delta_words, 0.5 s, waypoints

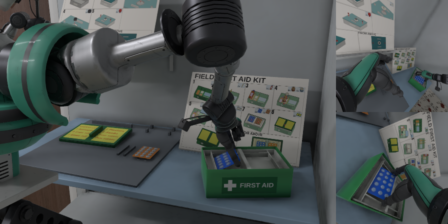R 184 410 906, 39 92 0, 1 0 100, 91, tips 15 -6 125, 24 100 126, 6 99 125, -10 43 56, -22 42 51. L -263 121 1111, 71 55 -43, -55 7 -83, 96, tips 15 12 123, 21 -106 124, 4 -106 125, -13 -107 122, -28 -104 102. Base. Camera 507, 0 29 96, 100 1 0

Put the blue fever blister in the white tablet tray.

R right 1 down 3 away 2 close 15t501511503i500497501m500495500r500500500l500500500
